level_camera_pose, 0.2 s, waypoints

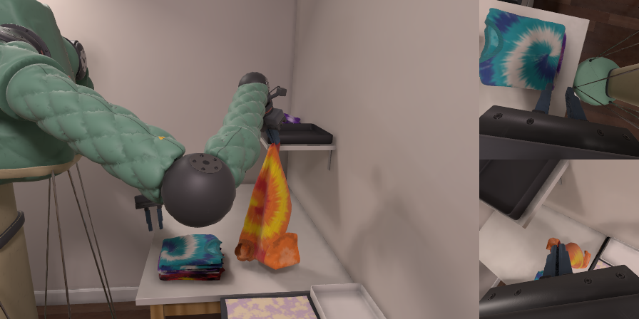R 119 238 1076, 37 81 45, 75 2 -66, 2. L -290 573 1113, 18 92 -35, -98 14 -14, 26. Base. Camera 1472, 1 27 96, 100 -2 0
R530560519537581545575502434002 L427643528518592465402514486026 B500500500

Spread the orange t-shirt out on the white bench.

R526553519537578551581500441000
